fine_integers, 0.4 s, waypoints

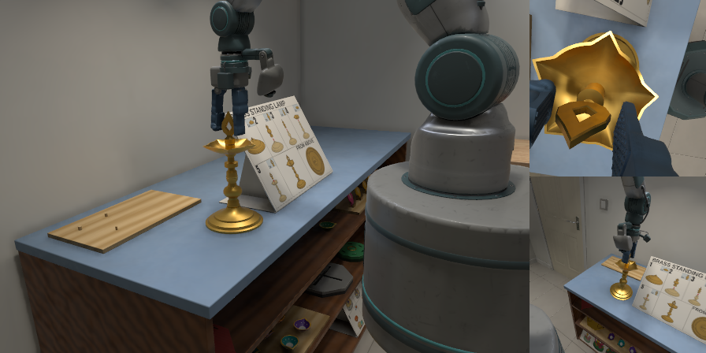R 536 7 247, 0 1 -100, -100 -9 0, 54. Base. Camera -176 711 439, 64 -71 -30, -75 -66 -3
53615,704,24704,-23161,21195,91,5379,0,0,0

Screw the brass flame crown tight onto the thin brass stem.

54998,-1138,24690,-30182,8799,22,5379,0,13,0
